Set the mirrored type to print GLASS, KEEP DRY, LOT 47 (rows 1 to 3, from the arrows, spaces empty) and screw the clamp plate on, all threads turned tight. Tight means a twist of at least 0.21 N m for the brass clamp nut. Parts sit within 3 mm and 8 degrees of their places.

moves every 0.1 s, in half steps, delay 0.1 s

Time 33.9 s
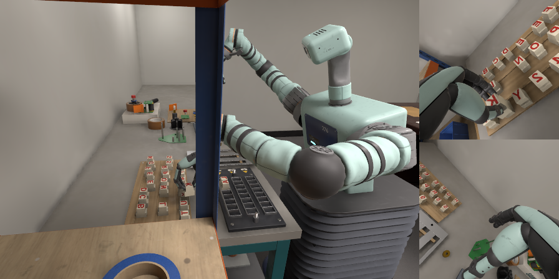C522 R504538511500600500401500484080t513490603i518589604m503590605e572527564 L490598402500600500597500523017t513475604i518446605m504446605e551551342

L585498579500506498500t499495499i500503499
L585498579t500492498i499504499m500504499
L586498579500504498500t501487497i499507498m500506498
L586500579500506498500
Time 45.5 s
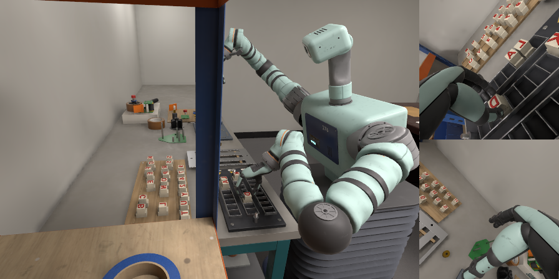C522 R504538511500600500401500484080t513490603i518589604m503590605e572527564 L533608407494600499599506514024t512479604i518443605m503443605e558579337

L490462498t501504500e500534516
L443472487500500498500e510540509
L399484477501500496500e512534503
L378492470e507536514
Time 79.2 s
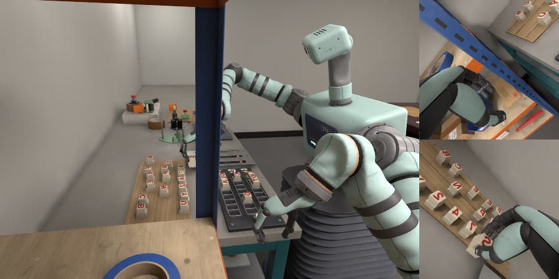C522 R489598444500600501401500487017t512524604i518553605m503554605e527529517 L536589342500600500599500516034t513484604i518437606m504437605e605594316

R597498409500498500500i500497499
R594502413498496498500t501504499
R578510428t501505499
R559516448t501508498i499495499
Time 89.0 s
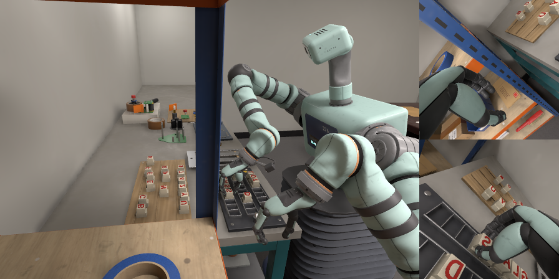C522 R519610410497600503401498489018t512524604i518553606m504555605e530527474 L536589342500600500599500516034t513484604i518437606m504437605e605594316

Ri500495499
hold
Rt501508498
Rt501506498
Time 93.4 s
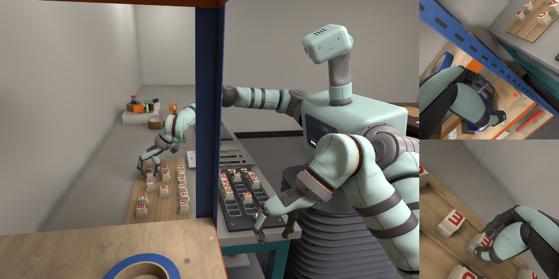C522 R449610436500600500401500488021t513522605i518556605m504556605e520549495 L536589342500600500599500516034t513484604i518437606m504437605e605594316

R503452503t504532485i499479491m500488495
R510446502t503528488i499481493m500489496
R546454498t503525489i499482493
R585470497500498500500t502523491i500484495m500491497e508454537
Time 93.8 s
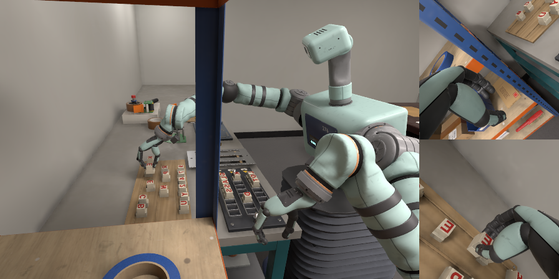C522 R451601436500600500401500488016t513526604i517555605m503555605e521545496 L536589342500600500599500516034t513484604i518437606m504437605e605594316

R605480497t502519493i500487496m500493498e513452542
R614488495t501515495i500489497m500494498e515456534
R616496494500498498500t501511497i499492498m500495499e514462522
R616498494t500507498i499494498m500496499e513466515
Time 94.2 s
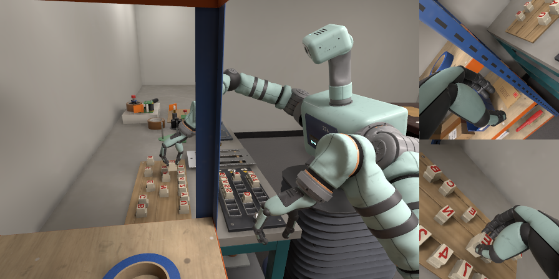C522 R473598435499600500401499487017t513526604i518555605m503555605e523534505 L536589342500600500599500516034t513484604i518437606m504437605e605595316

R616498494500498498500t500505499i499496499m500497499e511468507
R618498494t500504499i500497499m500498499e513466497
R618498496t500504499
R616498496500498498500t500505498
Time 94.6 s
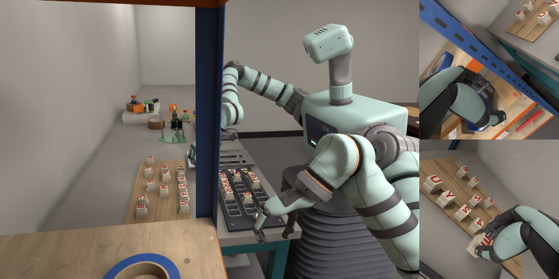C522 R498598433499600500401499486018t513524604i517555605m503555605e527526507 L536589342500600500599500516034t513484604i518437606m504437605e605595316

R616502494t500508498i500496499m501497499
R614506495t501511497i500494498m501496498
R595510495500498498500t501515496i499491498m500495498
R573514496t501516495i499490497m500494498
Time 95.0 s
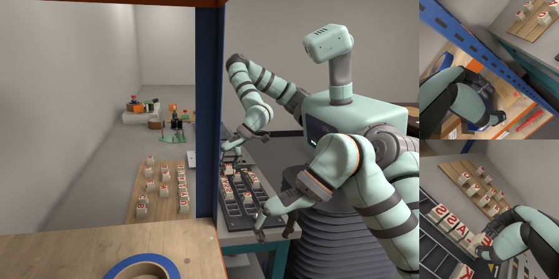C522 R522599432499600500401499485018t513524604i518554605m504555605e530519500 L536589342500600500599500516034t513484604i518437606m504437605e605595316

R541510499t502518495i499489497m500494498
Rt501516495
R503498503t501515495i500490497
Rt501512496i500492497m500495498
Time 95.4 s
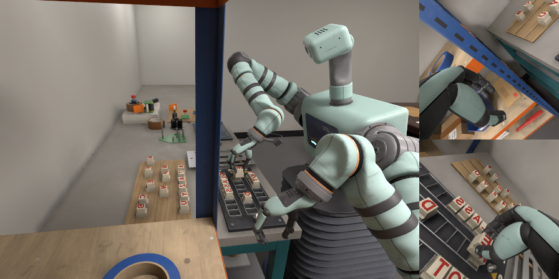C522 R529601432500600500401500484017t512525604i517554605m504555605e531517495 L536589342500600500599500516034t513484604i518437606m504437605e605595316

R503500503t501509497i500494498m500496498
R503512503494498501500t501508498m500497499
R502526502490496500500t501510497
R502530502t501515496i500492498m500495499
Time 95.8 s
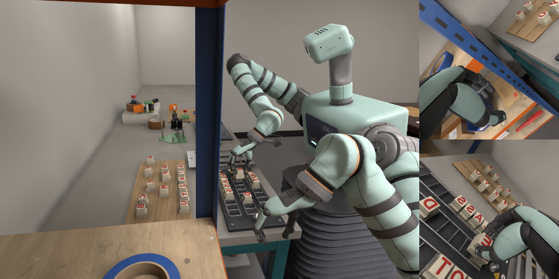C522 R530603432500600497401499483018t513524604i517554605m503554605e530518495 L536589342500600500599500516034t513484604i518437606m504437605e605595316

R502524502t501516495i500491497m500495498
R502518502498500502500i500490497m500494498
R503514503t501514496
R502508502i500491498
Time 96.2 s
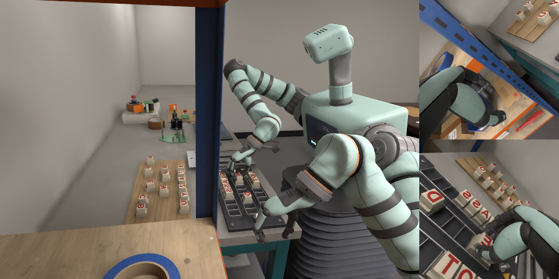C522 R529609432500600495402499483017t512525604i518554605m503555605e527524495 L536589342500600500599500516034t513484604i518437606m504437605e605595316

hold
Rt501512497i499492498m500495499
Rt501511497i499493498
Rt501510497i499494498m500496498
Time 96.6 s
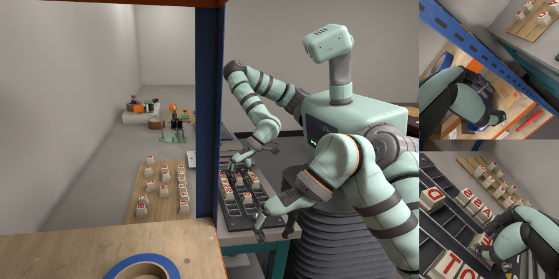C522 R529610432500600495402499483017t512524604i518554605m503554605e527525494 L536589342500600500599500516034t513484604i518437606m504437605e605595316

Rt500508498i500495498m501497498
Rt500506499i500496499m501498499
R502496502
Rt501510497i500494498m500496499
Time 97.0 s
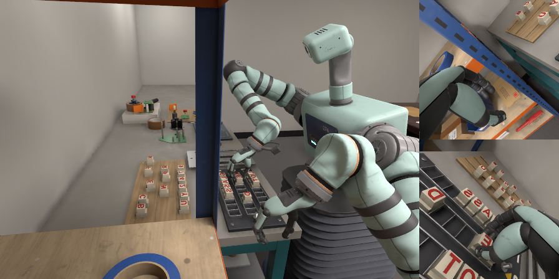C522 R529610432500600495402499483018t512524604i517554605m504555605e527525494 L536589342500600500599500516034t513484604i518437606m504437605e605595316

Rt501511497
hold
Rt501510498i500494499
R502498502t500505499i500497500m500498500
R502500502t500499500i500499500m501500500
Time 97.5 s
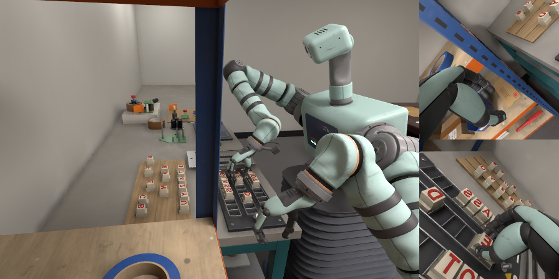C522 R529609432500600495402499483018t512524604i518554605m504555605e527525495 L536589342500600500599500516034t513484604i518437606m504437605e605595316

Ri500501500m500501500
R502496502t500498500i500502500m500502500
R503490503t500498500i500503500m500503500
R503482503t500497500i500503500m500503500
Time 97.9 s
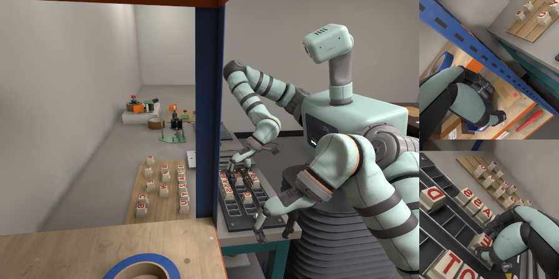C522 R529610432500600495402499483021t512522605i518556605m504556606e527525495 L536589342500600500599500516034t513484604i518437606m504437605e605595316

R502472502t500494500i500506500m500506500
R502462500
R474464498502498500500
R422476492
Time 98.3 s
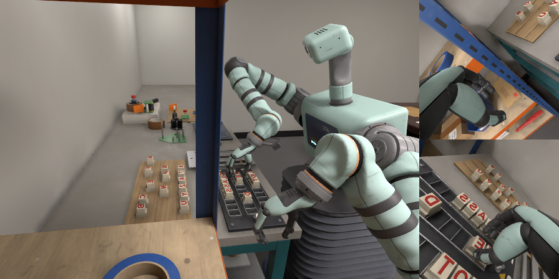C522 R529604432500600495402499483031t512518605i518561605m504561606e528521496 L536589342500600500599500516034t513484604i518437606m504437605e605595316

R388488489502498498500
R378494488502496500500
R376496488
R378498488502498502500
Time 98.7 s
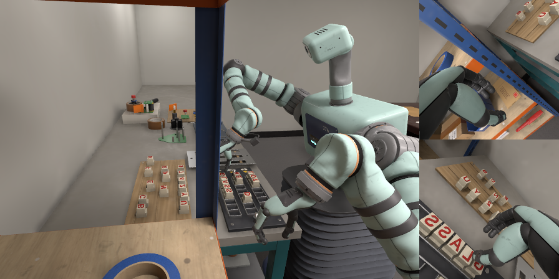C522 R508601429500600497402500480034t512516605i518562605m504563606e526526503 L536589342500600500599500516034t513484604i518437606m504437605e605595316

R378498486502496502500
R378498486502496502500
R376498488502496502500
R376500488e487548448
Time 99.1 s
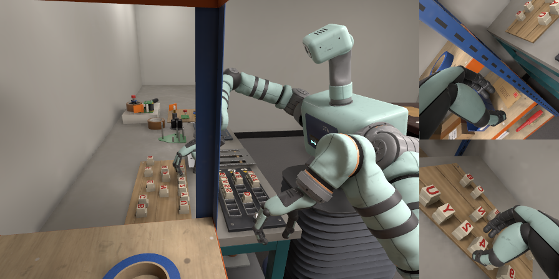C522 R481601426501600499402500478034t512516605i518562605m504563606e523534501 L536589342500600500599500516034t513484604i518437606m504437605e605595316

R388508489500498502500
R406518491502496502500
R436518493
R474508498
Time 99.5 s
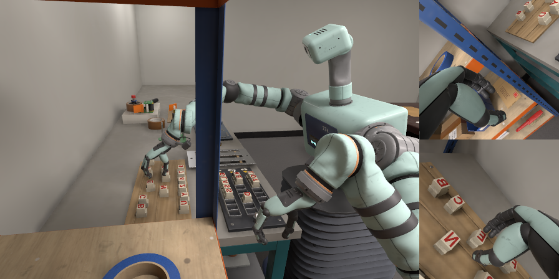C522 R456604423501600500403501476034t512516605i518562605m504563606e521545489 L536589342500600500599500516034t513484604i518437606m504437605e605595316

hold
R503498503
hold
R504506501500502500500t501507500i500495500m500494500
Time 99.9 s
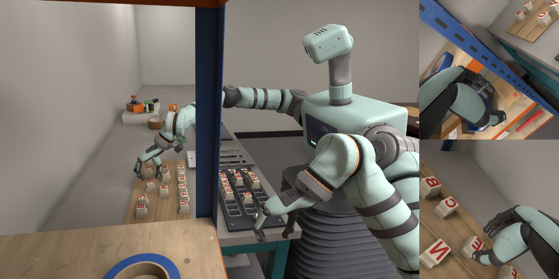C522 R452605423500600500403500475034t512516605i518562605m504563606e521548486 L536589342500600500599500516034t513484604i518437606m504437605e605594316

R504520501500506500500
R504526501i500494500m500494500
R504520501t500501500i500499500m500499500
R503512503500502500500t501510497i500493498m500496498
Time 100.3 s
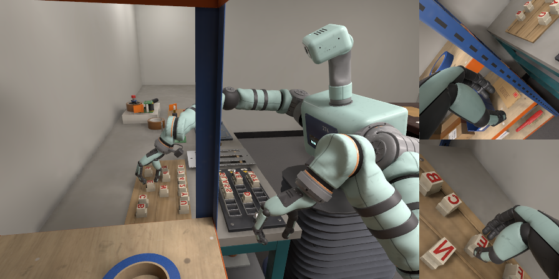C522 R453609422500600500402500478023t513522605i518558605m504557606e521550485 L536589342500600500599500516034t513484604i518437606m504437605e605595316

Rt500501500i500497500m500497500
R502488502t500508498i500494499m500496499
R502474502t501519494i499487496m500493498
R503458503t503531486i499480492m500490495
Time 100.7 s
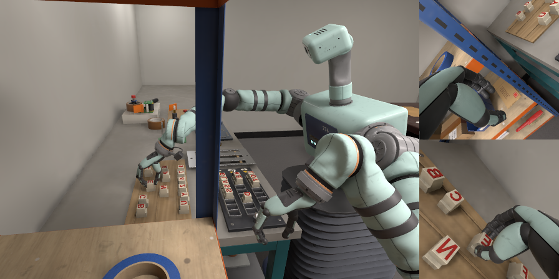C522 R453610422500600501402501479019t513523604i518555605m504555606e521551485 L536589342500600500599500516034t513484604i518437606m504437605e605594316

R503446503t503526489i499484493m500491496
R528448502t503523491i499485494
R575462505t502519493i499486495m500492497e503444540
R611474507500502500500t502517495i500488497m500493498
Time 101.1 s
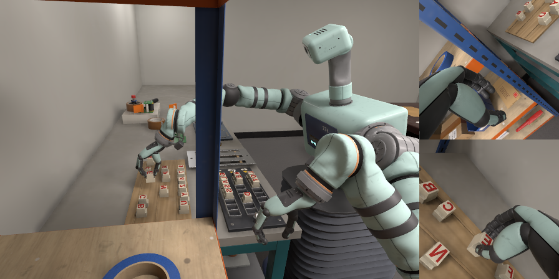C522 R455601422500600501402500479016t513526604i517554605m504555605e522545487 L536589342500600500599500516034t513484604i518437606m504437605e605594316

R630484507498504500500t501514495i500490497m500494498
R634492508t501511497i500491498m500495499
R634498508500502498500t501509498i500494498m500496499
R632498506502504498500t501507498i500495499m500497499e516454500
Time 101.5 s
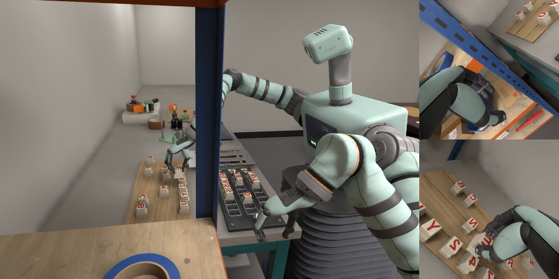C522 R480598423499600499402499480017t513525604i518554605m503555605e524532498 L536589342500600500599500516034t513484604i518437606m504437605e605595316

R634498506t501506499i500496499e520454486
R634498506501502496500t500505499i500497499m500498499e521454478
R634504506501504496500e520464466
R620504505e520468459
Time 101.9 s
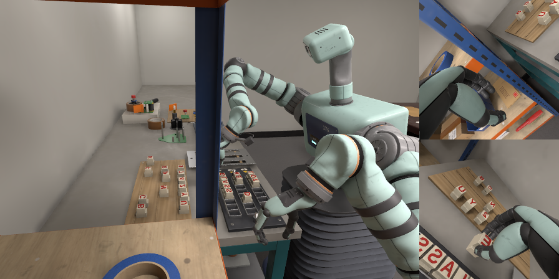C522 R509598424499600500402499482018t513523605i518554605m503554605e528521496 L536589342500600501599500516034t513484604i518437606m504437605e605595316

R599514506t500508498e516480457
R565514505t501509498i500495499
R530508503t501510497m500497499
Rt501510497
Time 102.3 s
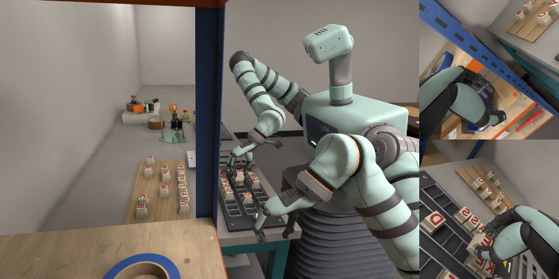C522 R530601425499600500401499484018t513524604i518554605m503555605e532516488 L536589342500600500599500516034t513484604i518437606m504437605e605595316

hold
Rt501509498i499494498
R502504502i499493498m500496499
R502520502497500497500
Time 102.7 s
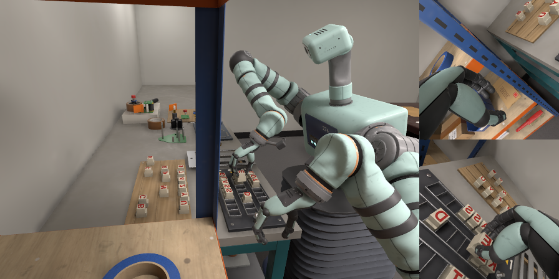C522 R530601425500600500401500484018t513524604i518555605m503555605e532516488 L536589342500600500599500516034t513484604i518437606m504437605e605595316

R500530502t501510497
R500526502
R502520502t500509498i500495499
R503516503t500508498m500497499
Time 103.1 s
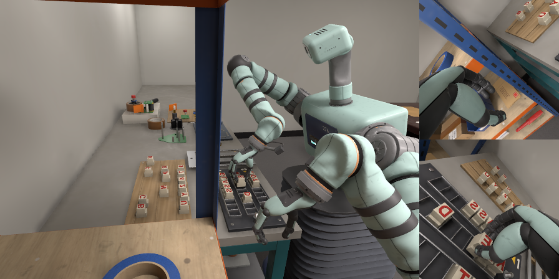C522 R530607425502600499401501484017t513524604i517554605m503554605e530520487 L536589342500600500599500516034t513484604i518437606m504437605e605595316

R503512503
hold
Rt500507498i500495499
Ri500496499m501498499
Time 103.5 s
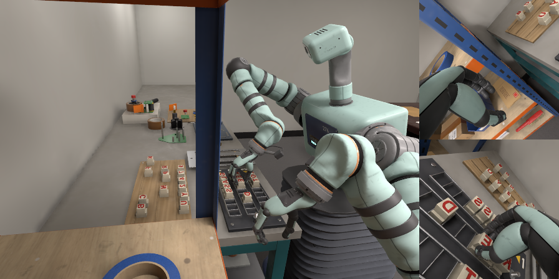C522 R530610425501600499401501484018t513524604i518554605m503555605e529522486 L536589342500600500599500516034t513484604i518437606m504437605e605595316

Rt500506499
R502498502t500503499i500498499m500499499
R502500502t500501500i499500500m499500500
Rt500499500i500501500m499501500
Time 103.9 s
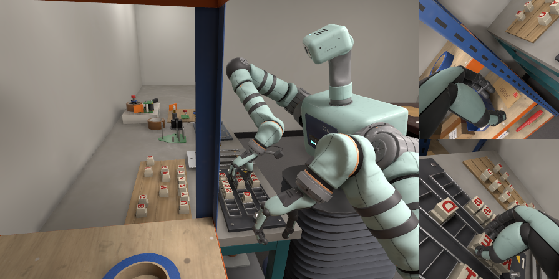C522 R530610425501600499401501484018t513524604i518554605m504555605e529522486 L536589342500600500599500516034t513484604i518437606m504437605e605595316

R502494500t500499500i500502500m500502500
R502488502t500498500i500503500m500503500
R502484502t500497500i500503500m500503500
R502474502t500494500i500506500m500506500
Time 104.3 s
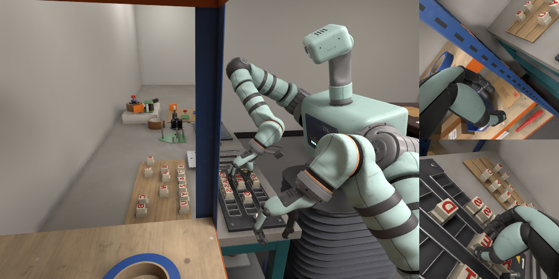C522 R530609425501600499401501484022t512522604i517557605m503557605e529522486 L536589342500600500599500516034t513484604i518437606m504437605e605595316

R502462500
R472464508
R418476518
R381488526
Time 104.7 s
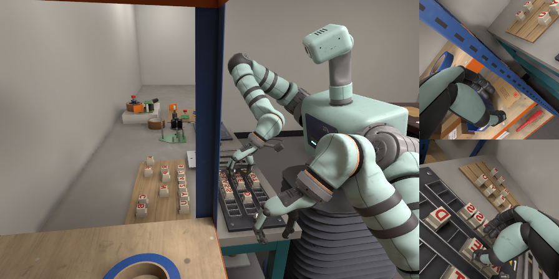C522 R528603426501600499401501484033t512517604i517562605m503562605e530518490 L536589342500600500599500516034t513484604i518437606m504437605e605595316

R370494530
R368496529502500502500
R369496527
R371498528
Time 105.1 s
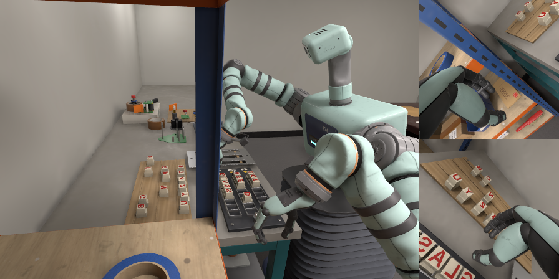C522 R500602431502600499401502484034t512516604i517563605m503563605e526526503 L536589342500600500599500516034t513484604i518437606m504437605e605595316

R371500528499502504500
R379508526
R398518524
R430518517
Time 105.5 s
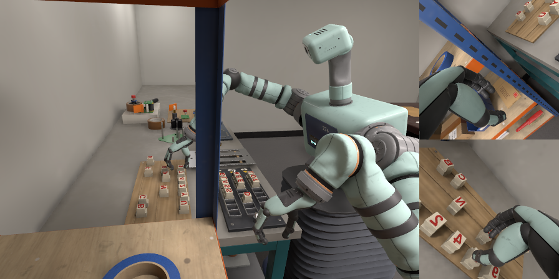C522 R472603436501600500401501484034t512516604i517563605m503563605e523535506 L536589342500600500599500516034t513484604i518437606m504437605e605595316

R472508508
hold
R504496501502500502500
hold
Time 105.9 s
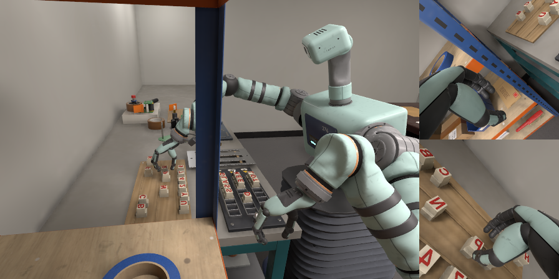C522 R463605438501600500401501484034t512516604i517563605m503563605e522540505 L536589342500600500599500516034t513484604i518437606m504437605e605595316

hold
R502514500t500506500i500495500m500495500e498506491
R502526500500502500500
R502524500i500495500m500495500
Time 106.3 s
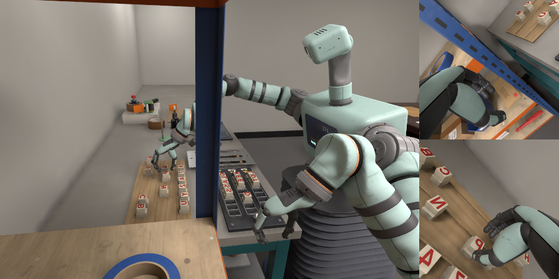C522 R463607438500600500401500484032t512517604i517562605m503562605e522540504 L536589342500600500599500516034t513484604i518437606m504437605e605595316

R502516502t500505500i500495500m500495500
R502506502t501509498i500494499m500497499
R503496503t500501500i500498500m500498500
R503482503t501506498i500495498m500497499
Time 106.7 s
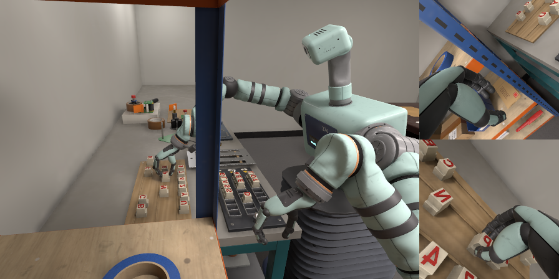C522 R463611438500600501401500485020t512523604i517556605m503556605e521542503 L536589342500600500599500516034t513484604i518437606m504437605e605594316

R502466502t502517494i500487496m501493498
R502452500t503528488i499481493m501490496
R511446498t503525490i499483494
R545454490t502524491i499484494
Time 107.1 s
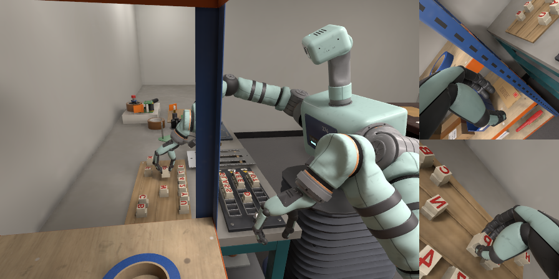C522 R463605438500600501401500485017t513525604i518554605m504555605e522539504 L536589342500600500599500516034t513484604i518437606m504437605e605595316

R583468480t502521492i500485495m500492497
R605482473t502519494i500487496m500493498e513458495
R614490469t502516495i500489497m500494498
R616494469t501513496i500491497m500496498
